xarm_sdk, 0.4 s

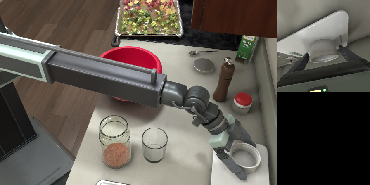R 1011 415 43, 71 21 -68, -28 96 0, 110. Camera 1102 -145 821, -49 49 -72, 71 70 0
arm.set_servo_cartesian([1010.5, 414.7, 43.3, 179.9, 47.4, -163.7])
arm.set_gripper_position(848)

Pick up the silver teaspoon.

arm.set_servo_cartesian([1003.7, 412.2, 49.0, 179.9, 49.3, -163.7])
